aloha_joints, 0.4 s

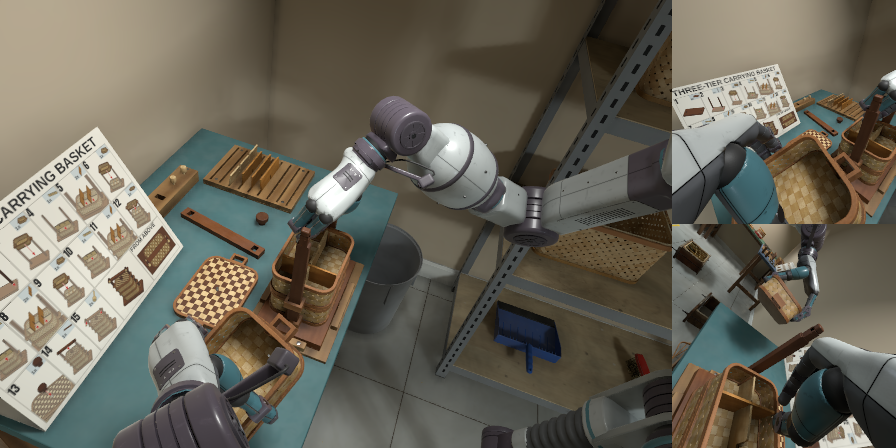R joints 30 27 -15 121 51 -78 -39, 617 -121 189, 35 3 -93, 36 92 16, 2, tips 21 42 153, 24 74 155, 9 55 92. L joints 88 65 -90 109 94 -36 21, 631 184 214, -21 -42 -88, -90 44 0, 119, tips 23 25 147, 30 -116 154, 5 -115 154. Torso joints 541. Base. Camera 487 456 795, 10 -71 -69, -95 -28 15
[1.529, 1.132, -1.572, 1.910, 1.643, -0.621, 0.360, 1.00, 0.023, 0.025, 0.147, 0.030, -0.116, 0.154, 0.005, -0.115, 0.154, 0.516, 0.469, -0.253, 2.107, 0.890, -1.355, -0.687, 0.02, 0.021, 0.042, 0.153, 0.024, 0.074, 0.155, 0.009, 0.055, 0.092, 0.541, 0.000, 0.000, 0.000]

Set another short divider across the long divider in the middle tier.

[1.528, 1.131, -1.573, 1.909, 1.644, -0.622, 0.360, 0.88, 0.021, 0.020, 0.149, 0.029, -0.111, 0.154, 0.006, -0.104, 0.153, 0.576, 0.414, -0.212, 2.061, 0.675, -1.379, -0.485, 0.02, 0.021, 0.042, 0.153, 0.024, 0.074, 0.155, 0.009, 0.055, 0.092, 0.542, 0.000, 0.000, 0.000]
